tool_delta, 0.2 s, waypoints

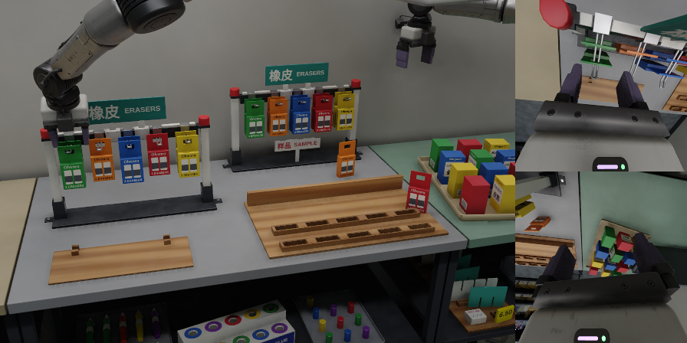R 474 428 1676, -1 100 0, 85 1 53, 94. L -426 484 1196, -9 94 34, 97 0 23, 57. Base. Camera 1583, 0 43 90, 100 0 0

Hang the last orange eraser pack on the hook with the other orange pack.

R500500500500500500500 L495553488500500499508 B500500500
